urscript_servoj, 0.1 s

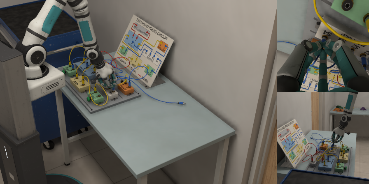R joints 3 33 135 -141 12 89, 496 -59 96, 35 -15 -92, 65 75 12, 8, tips 0 -12 148, 11 -4 147, 8 10 148, -6 9 147, -9 -4 147. Torso joints 792. Base. Camera -770 -1561 1346, 58 59 -55, 71 -70 0
servoj([0.0597, 0.5711, 2.3589, -2.4588, 0.2109, 1.5463])
rq_move(243)
set_thumb([0.000, -0.012, 0.148])
set_index([0.011, -0.004, 0.147])
set_middle([0.008, 0.010, 0.148])
set_ring([-0.006, 0.009, 0.147])
set_little([-0.009, -0.004, 0.147])
set_torso([0.792])
set_base([0.000, 0.000, 0.0000])

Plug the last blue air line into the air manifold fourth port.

servoj([0.0615, 0.5660, 2.3555, -2.4215, 0.1976, 1.5078])
rq_move(248)
set_thumb([0.000, -0.010, 0.147])
set_index([0.009, -0.003, 0.146])
set_middle([0.006, 0.008, 0.147])
set_ring([-0.004, -0.010, 0.137])
set_little([0.002, 0.011, 0.138])
set_base([0.000, 0.000, -0.0002])
